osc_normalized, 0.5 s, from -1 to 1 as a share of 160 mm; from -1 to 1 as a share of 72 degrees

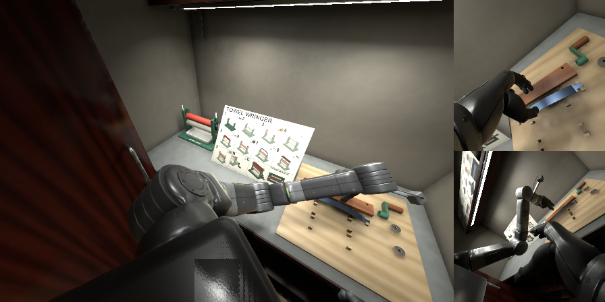R 198 -22 182, -28 96 6, 96 27 3, 96, tips 15 -12 123, 21 106 124, 4 106 125, -13 107 122, -28 104 102. L 557 162 94, 0 0 -100, -86 -50 0, 40, tips 15 -20 124, 23 -74 125, 6 -75 125, -10 -40 66, -21 -39 60. Base. Head 63 41. Camera 28 75 588, 34 67 -66, 89 -45 0

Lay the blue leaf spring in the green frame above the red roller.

[0.000, 0.000, 0.000, 0.000, 0.000, 0.000, -1.00, 0.000, 0.000, 0.000, 0.000, 0.000, 0.000, 0.000, 0.000, 0.000, 0.000, 0.000, 0.000, 0.000, 0.000, 0.000, -0.006, -0.013, -0.253, -0.002, 0.002, 0.000, 0.00, 0.000, 0.021, 0.000, 0.000, -0.012, 0.000, 0.000, -0.019, 0.000, 0.000, 0.000, 0.000, 0.000, 0.000, 0.000, 0.000, 0.000, 0.000, 0.000, 0.000]
